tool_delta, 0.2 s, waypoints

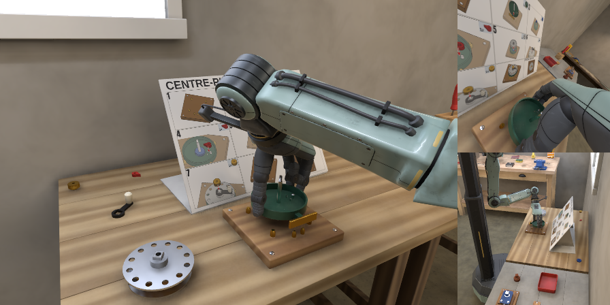R 101 298 527, 1 100 2, 69 -2 72, 101, tips 20 -4 149, 31 116 150, 8 117 150, -14 51 67. Base. Camera 365, 0 37 93, 100 -1 0

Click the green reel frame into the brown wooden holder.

R497493506502499500486t502548497i498474501m500476499r500500500
